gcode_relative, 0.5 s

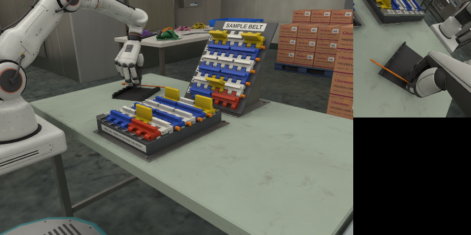R 649 121 30, 18 8 -98, -90 -39 -19, 0, tips 22 56 177, 34 76 179, 10 77 178, -14 57 89, -30 57 80. Base. Camera -164 -1003 402, 64 68 -37, 72 -69 -3

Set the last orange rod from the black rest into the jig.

G91 G1 X-0.6 Y-3.1 Z26.2 A-0.1 B0.1 C0.4 S0.0
M100 (ring) -0.3 1.3 -5.5
M100 (little) -0.9 1.6 -4.3
